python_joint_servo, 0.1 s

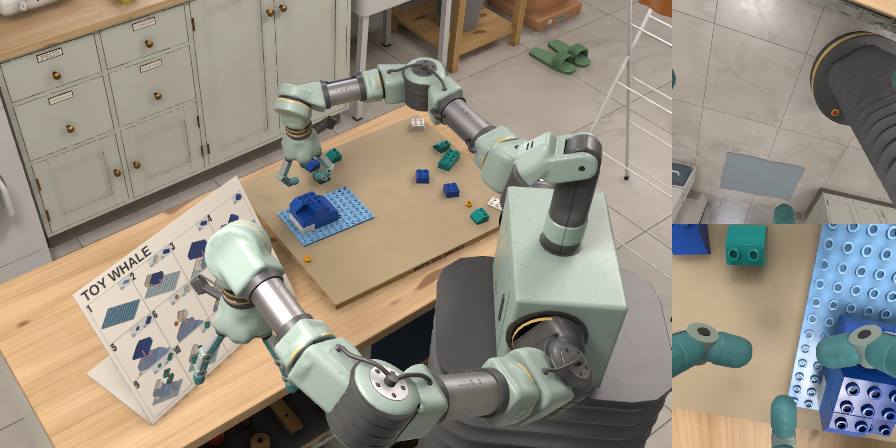R joints 100 59 -106 78 -126 109 58, 515 -495 975, -6 -16 -99, -28 95 -13, 45, tips 0 -30 133, 26 15 133, -26 15 133. L joints 123 36 -102 86 -108 124 -84, 508 219 1199, 0 0 -100, 0 -100 0, 142, tips 0 82 147, 71 -41 147, -71 -41 147. Torso joints 388. Base. Camera 300 1015 2253, 7 -73 -68, -99 -10 1
right.servo_j([1.739, 1.029, -1.850, 1.361, -2.198, 1.896, 1.006])
right.gripper.move(0.045)
right.move_thumb(0.000, -0.030, 0.133)
right.move_index(0.026, 0.015, 0.133)
right.move_middle(-0.026, 0.015, 0.133)
left.servo_j([2.148, 0.634, -1.778, 1.506, -1.878, 2.166, -1.464])
left.gripper.move(0.142)
left.move_thumb(0.000, 0.082, 0.147)
left.move_index(0.071, -0.041, 0.147)
left.move_middle(-0.071, -0.041, 0.147)
torso.move(0.388)
base.move(0.000, 0.000, 0.000)

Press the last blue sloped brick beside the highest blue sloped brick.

right.servo_j([1.757, 1.061, -1.896, 1.382, -2.197, 1.804, 0.617])
right.gripper.move(0.044)
